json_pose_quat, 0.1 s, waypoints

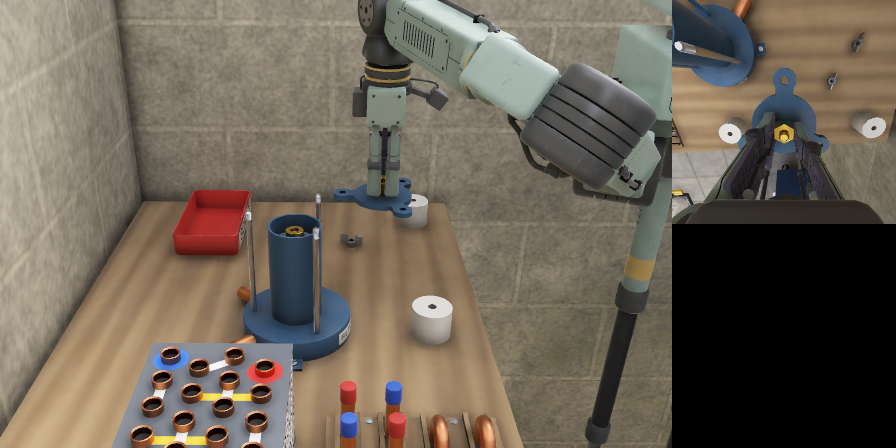R 559 -6 170, 0 1 -100, 0 -100 -1, 22. Base. Camera 564 933 568, 6 -89 -45, -100 -7 0
{"arm": {"position": [0.559, -0.006, 0.170], "rotation": [0.003, -1.000, 0.002, -0.001], "gripper": 0.022}, "base": [0.000, 0.000, 0.000]}

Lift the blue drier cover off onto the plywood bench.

{"arm": {"position": [0.550, -0.017, 0.110], "rotation": [0.001, -0.999, -0.032, 0.001], "gripper": 0.010}}
